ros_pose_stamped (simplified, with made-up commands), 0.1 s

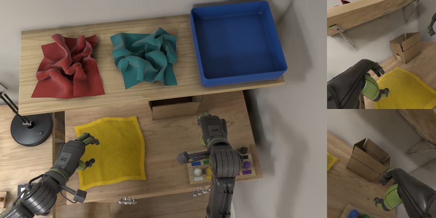R 538 -323 152, 12 -1 -99, 99 -11 12, 44, tips 15 17 124, 23 76 125, 7 76 125, -10 40 66, -21 39 60. L 532 35 141, 19 -37 -91, -92 26 -29, 43, tips 15 -18 124, 24 -76 125, 6 -76 125, -10 -40 66, -21 -39 59. Base. Camera 339 -149 1044, 31 -6 -95, -16 -99 1
right_pose: {position: {x: 0.5378, y: -0.3225, z: 0.1518}, orientation: {x: 0.745, y: 0.665, z: 0.040, w: 0.042}}
right_gripper: {position: 0.0438}
right_thumb: {thumb_x: 0.0146, thumb_y: 0.0173, thumb_z: 0.1240}
right_index: {index_x: 0.0235, index_y: 0.0762, index_z: 0.1254}
right_middle: {middle_x: 0.0066, middle_y: 0.0760, middle_z: 0.1253}
right_ring: {ring_x: -0.0095, ring_y: 0.0402, ring_z: 0.0659}
right_little: {little_x: -0.0211, little_y: 0.0391, little_z: 0.0596}
left_pose: {position: {x: 0.5324, y: 0.0353, z: 0.1415}, orientation: {x: 0.571, y: -0.793, z: 0.209, w: 0.033}}
left_gripper: {position: 0.0426}
left_thumb: {thumb_x: 0.0150, thumb_y: -0.0181, thumb_z: 0.1244}
left_index: {index_x: 0.0237, index_y: -0.0758, index_z: 0.1253}
left_middle: {middle_x: 0.0058, middle_y: -0.0755, middle_z: 0.1253}
left_ring: {ring_x: -0.0100, ring_y: -0.0402, ring_z: 0.0660}
left_little: {little_x: -0.0210, little_y: -0.0395, little_z: 0.0591}
base: {forward: 0.0000, left: 0.0000, turn_left: 0.000}

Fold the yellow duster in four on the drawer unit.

right_pose: {position: {x: 0.5396, y: -0.2802, z: 0.1491}, orientation: {x: 0.712, y: 0.701, z: 0.031, w: 0.032}}
right_gripper: {position: 0.0440}
right_thumb: {thumb_x: 0.0147, thumb_y: 0.0171, thumb_z: 0.1240}
right_middle: {middle_x: 0.0066, middle_y: 0.0761, middle_z: 0.1253}
right_ring: {ring_x: -0.0096, ring_y: 0.0403, ring_z: 0.0660}
right_little: {little_x: -0.0209, little_y: 0.0391, little_z: 0.0597}
left_pose: {position: {x: 0.5438, y: 0.0477, z: 0.1345}, orientation: {x: 0.583, y: -0.795, z: 0.167, w: 0.025}}
left_gripper: {position: 0.0434}
left_thumb: {thumb_x: 0.0151, thumb_y: -0.0172, thumb_z: 0.1245}
left_index: {index_x: 0.0238, index_y: -0.0765, index_z: 0.1254}
left_middle: {middle_x: 0.0058, middle_y: -0.0759, middle_z: 0.1254}
left_ring: {ring_x: -0.0103, ring_y: -0.0403, ring_z: 0.0662}
left_little: {little_x: -0.0206, little_y: -0.0395, little_z: 0.0593}
base: {forward: 0.0000, left: 0.0000, turn_left: -0.001}
